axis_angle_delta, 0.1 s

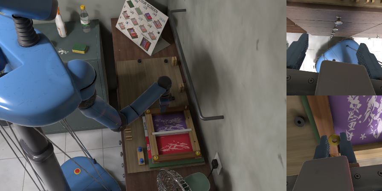R 539 -254 100, 1 1 -100, -61 -79 -1, 23. L 273 13 127, 40 -40 -82, -71 -70 -1, 94. Base. Camera -308 -947 1547, 45 45 -77, 71 -71 0

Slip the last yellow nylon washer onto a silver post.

right position: 4.7 -2.7 0.0; rotation: -0.99 -0.11 -0.05 0.4; gripper: 1.8
left position: 0.0 0.0 0.0; rotation: -0.23 0.56 0.80 0.1
base: 0.0 0.0 0.0
